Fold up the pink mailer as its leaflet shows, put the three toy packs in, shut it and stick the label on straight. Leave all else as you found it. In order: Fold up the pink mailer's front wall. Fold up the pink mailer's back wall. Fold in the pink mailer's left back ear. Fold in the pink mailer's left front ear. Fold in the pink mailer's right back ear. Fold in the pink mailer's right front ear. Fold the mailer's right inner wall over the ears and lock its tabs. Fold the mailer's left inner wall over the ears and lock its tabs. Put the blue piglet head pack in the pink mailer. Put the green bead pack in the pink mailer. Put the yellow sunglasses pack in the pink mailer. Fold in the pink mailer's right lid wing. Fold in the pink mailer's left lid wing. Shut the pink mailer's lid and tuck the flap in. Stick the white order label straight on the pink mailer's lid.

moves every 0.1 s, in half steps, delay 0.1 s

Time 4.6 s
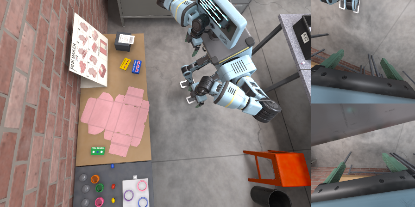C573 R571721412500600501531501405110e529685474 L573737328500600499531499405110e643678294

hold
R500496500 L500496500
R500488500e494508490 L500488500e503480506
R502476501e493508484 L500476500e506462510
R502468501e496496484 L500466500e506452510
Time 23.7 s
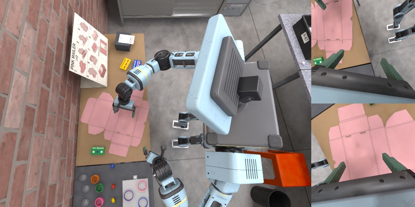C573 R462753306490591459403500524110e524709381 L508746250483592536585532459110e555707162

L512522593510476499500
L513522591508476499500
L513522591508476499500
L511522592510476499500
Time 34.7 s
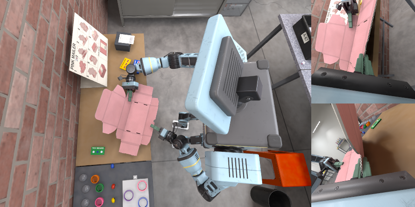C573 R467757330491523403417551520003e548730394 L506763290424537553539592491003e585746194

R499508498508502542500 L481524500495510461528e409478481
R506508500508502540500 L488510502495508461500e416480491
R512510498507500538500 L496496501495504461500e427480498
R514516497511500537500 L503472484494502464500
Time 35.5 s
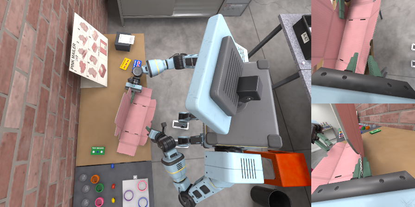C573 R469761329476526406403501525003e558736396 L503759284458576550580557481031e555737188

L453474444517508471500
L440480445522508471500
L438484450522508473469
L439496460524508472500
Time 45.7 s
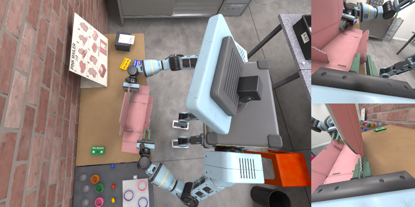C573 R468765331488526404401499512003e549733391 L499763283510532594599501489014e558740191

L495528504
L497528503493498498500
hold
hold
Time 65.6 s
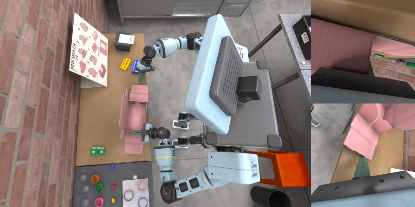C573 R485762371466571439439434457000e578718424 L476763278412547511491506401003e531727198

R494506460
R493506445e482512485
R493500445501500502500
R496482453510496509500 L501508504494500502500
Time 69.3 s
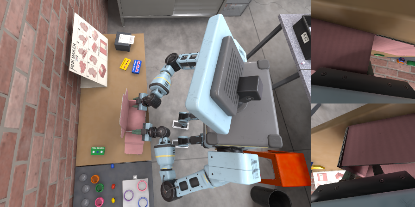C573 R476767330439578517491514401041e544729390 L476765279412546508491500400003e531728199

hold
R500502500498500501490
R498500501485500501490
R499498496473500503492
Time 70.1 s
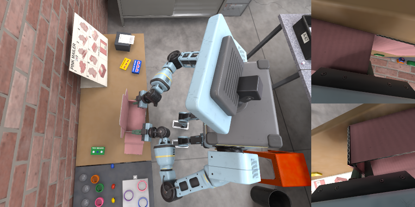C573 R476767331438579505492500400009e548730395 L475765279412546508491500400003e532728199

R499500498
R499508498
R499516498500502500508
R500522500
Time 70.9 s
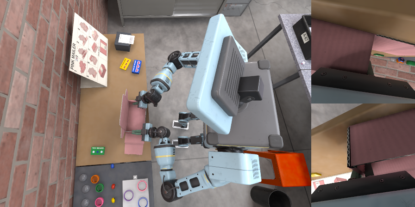C573 R476768331438578504492500400010e549730395 L476765279412546508491500400003e532728199

R499524503
R499510503
R499498503
R498496501
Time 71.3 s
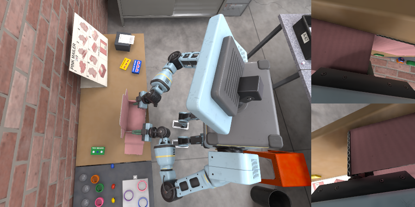C573 R476770331439579505492500400010e549731394 L476765279412546508491500400003e532728199

R496494501
hold
hold
R493500498501500502490e491494499
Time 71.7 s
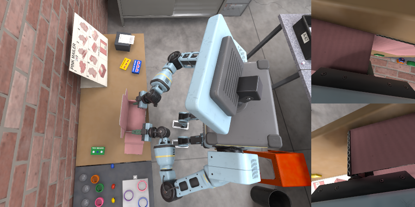C573 R476769331439579505492501400010e549731395 L475765279412546508491501400003e532728199

R489500498501498502500 L501502502497500499525
hold
R496500499
R499500498
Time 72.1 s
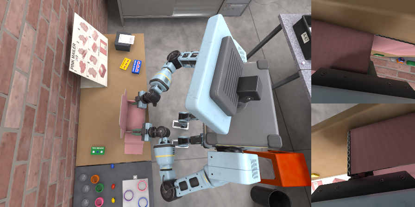C573 R475769331438579504494501400009e548730395 L475765279412547507492500400021e531728200

L504498501499502498500
L525470498499500490500e489486493
L544440493499496479500e484480491
L548434485502496474500e488478485
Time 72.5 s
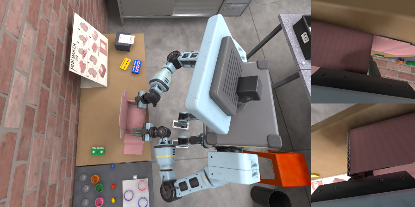C573 R474769330438579505493501400009e548730395 L478762279414550508491500400028e530727199

L536446477507498476473e495478474
L514470461514500480500e511472445
L493492445523502481500
L485500440528504482500
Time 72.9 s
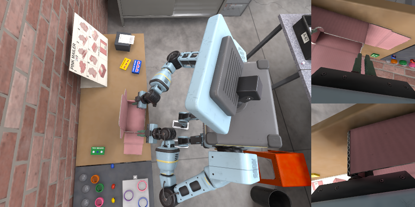C573 R474769331438579505493501400009e548730394 L485751274424564510493507400004e530722192

L485504440528504482500
L486504441528504482500
L483504440528504482500
L481510441529504486500
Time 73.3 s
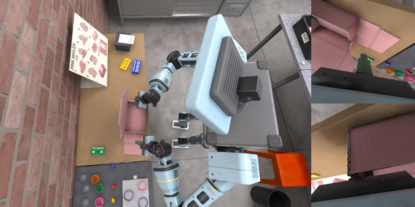C573 R474769331438579505493501400009e548730394 L482752261434570526493528404000e540711173

L481518441530502489500e547446446
L479532441532502493500
R500500500498500501500 L476544443534502494500
R501500502490500501500 L476550445535500496500
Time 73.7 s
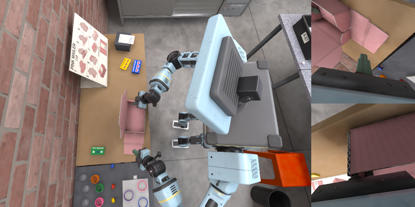C573 R475769331438579505493501400009e548730395 L478756248441568543494549413000e550700161

R499500503482500502500 L477546447532500500500
R499500504477500502500 L487528469519500500500
R499500504479500501500 L495508493
R501500502487500500500 L503500527
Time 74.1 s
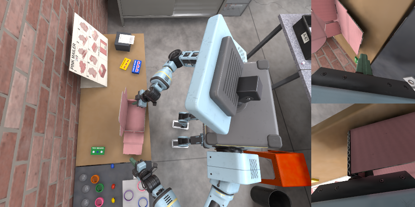C573 R474769331438578496493489401009e551730398 L474765237442559556496567426000e554698158

L504502547
R500500500498500501500 L503504556
L503500556
R501500497506500500500 L505480549496500501500
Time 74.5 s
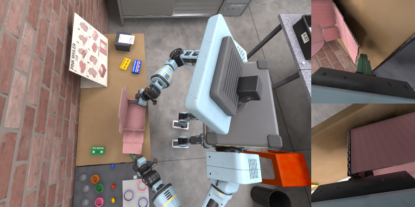C573 R474769331437578491493484402009e553730400 L474766245442559556496567426000e553704161

R502496487508500499500 L506460549492502501500
R500496483508500499500 L505454545487502500500
R499498490508500499500 L504454543487500500500
R501498491510500499500 L504454547487500500500e465504521
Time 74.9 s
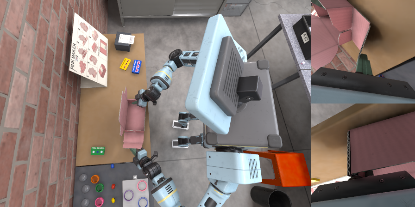C573 R474769332438578499493493400009e551730397 L475759254442562553495562422000e549707164

R500498494512500498500 L503458552488502502500e459508529
L504466554486502503500e458514536
L505472556485500501500
L506478559487500500500
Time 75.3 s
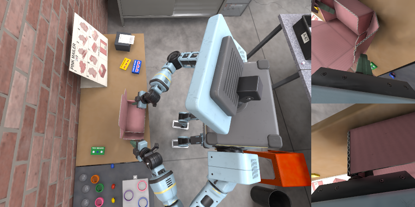C573 R474769331439579505493500400009e548730394 L475750264441566547494554416000e541709170

L501486557485500501500
L483490542477500502500
L466494525469500502520
L474504517465500502500
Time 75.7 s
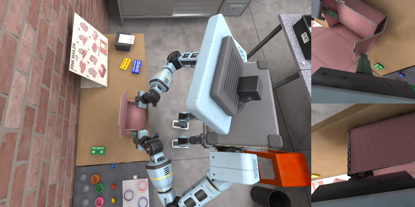C573 R474769331439579505492500400009e548730394 L474746276440571537494543410000e531713182

L493516515465500502540e454496556
L502522516465500502529e461498558
R500498500501498502500 L502526516465500502526
L502526516469500502500
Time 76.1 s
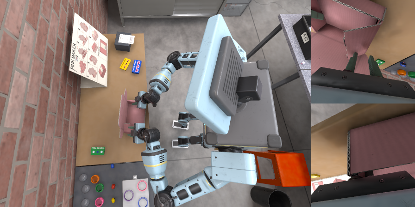C573 R474769331439579505493500400009e548730394 L471749279439578517494517402040e521712195

L503534514475500500504
L501538508481500500500
L500538506487500500500
L499540504489500500500
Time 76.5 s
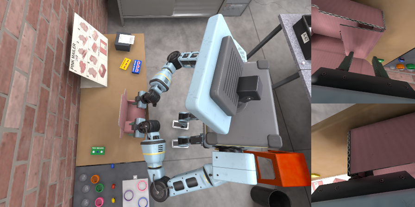C573 R474769331439579505493500400009e548730394 L471756282438579501494497400056e517714205

L500540500492500501496
L500540494492500501500e502508506
L500538489494500500490
L499532485494500500500
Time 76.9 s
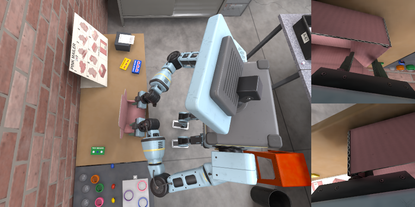C573 R474769330439579504493500400009e548730394 L471764282438578496494490401052e517717209

L499528485496500499500
L499516490
L501506496497500499500
L499502498
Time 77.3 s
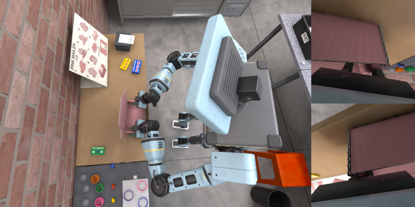C573 R474769330439579504494500400009e548730394 L471769280438578493494487401042e519718208

L500502500500500500483
hold
hold
hold
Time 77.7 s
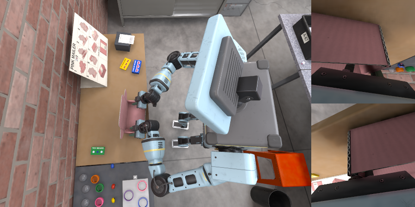C573 R474769330439579504494500400009e548730394 L471769280438578493494487401031e519718208

L500502500502500499490
L500498500515500499490
L501496504525500498492
R501498496 L501494502521500499484
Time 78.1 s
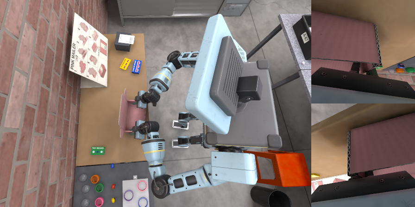C573 R474769331439579504494501400009e548730395 L471769279438578497493491401016e519718205

hold
L499498504
hold
R501500497501500502500 L499498503500498500497
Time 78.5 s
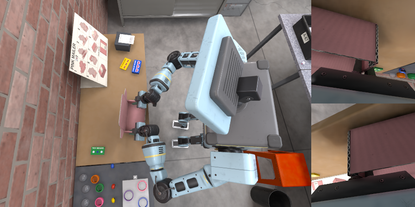C573 R474769331438579505494501400009e548730395 L471769279438579504493500400009e521719202

hold
L501500502
L501506502499498498508
L500514500
L500522500
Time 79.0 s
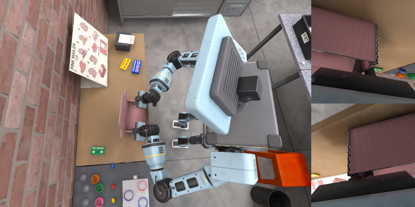C573 R474769331438578505493501400009e548730395 L471769279438579504493500400009e521719202

L500528500e501506504
L500534500e504508505
L499540498498498501508e506512506
R498500494
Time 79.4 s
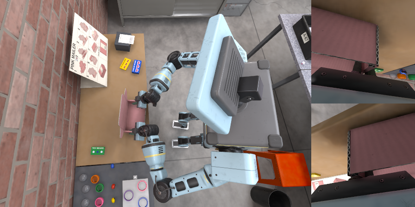C573 R475769331439579505493501400009e548730394 L471770279439579505493500400010e521718202

hold
L497512499
L497500499
L497498499
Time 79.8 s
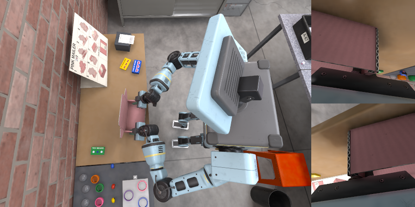C573 R475769331439579505493501400009e548730395 L471771279440580504493500400010e521719203

hold
L498498501
hold
R501500497500500500500 B501500499
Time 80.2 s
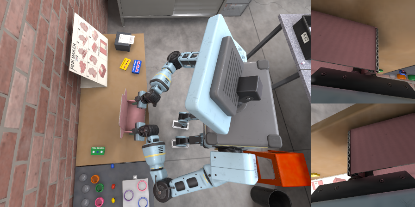C573 R474769331438578505493501400009e548730395 L471771279439579504493500400010e521719202

B510500496
B524500490
B536501484
B539501482
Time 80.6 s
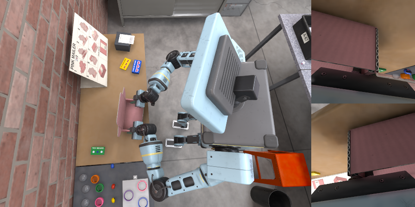C573 R469768334437578506491501400009e545730396 L465770282438579505491500400010e516719204

L496502501 B531500486
B515500494
hold
hold
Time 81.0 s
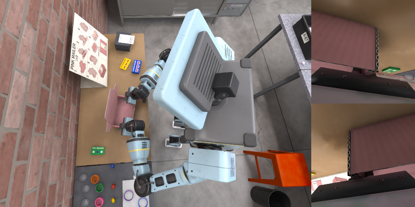C573 R458769339439579508488501401009e536730399 L452771288440580507488499401010e499719208

hold
hold
hold
hold
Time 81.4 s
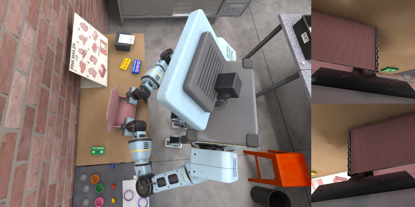C573 R459769339438578508488501401009e537730398 L454771287439579507488500401010e500719208

hold
R500500500500500500519 L500500500500500500518
hold
hold
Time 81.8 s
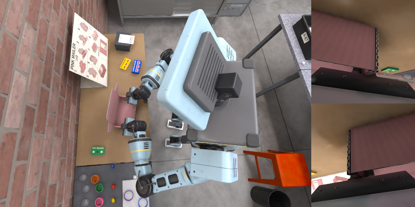C573 R459769339438578508488501401019e537730398 L454771287439579508488500401017e500719208

hold
R498480501 L499480498
R495438498499500498500 L497436497
R491412499497500499500 L494408496500496500500
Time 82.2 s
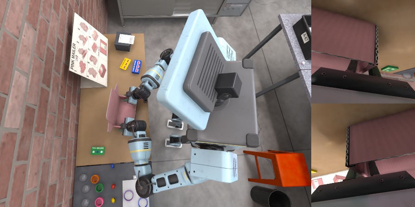C573 R459765339438578508488501401028e536730399 L454767287439579507488500401028e499718208

R493414505497504497500e472472505 L494414490502492499500e481464495
R499440518493514494500e481478506 L498440479505484496500
R506470530491524493500 L500468468507476491500
R510492541490530491500 L500490459510470487500
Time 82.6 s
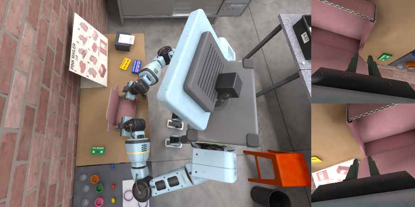C573 R458749341441580509481497402028e531724400 L453751284440580504497503400028e496712206

R511498543487532490500 L501498456510466487500
R512496540487532490500 L503498455510466487500
R513496542487534490500 L503496455510468487500
R513498542487534490500 L501496456510468487500
